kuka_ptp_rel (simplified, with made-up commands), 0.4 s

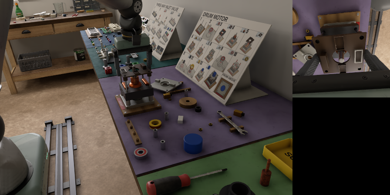R joints -3 18 25 101 0 58 -63, 482 227 138, 0 15 -99, -100 0 0, 103. Torso joints 458. Camera 300 -566 442, 24 86 -46, 95 -30 -7

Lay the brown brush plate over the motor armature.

PTP_REL {A1 -0.45, A2 2.12, A3 -0.40, A4 2.59, A5 -0.92, A6 -4.56, A7 0.33}
GRIP(92.8)
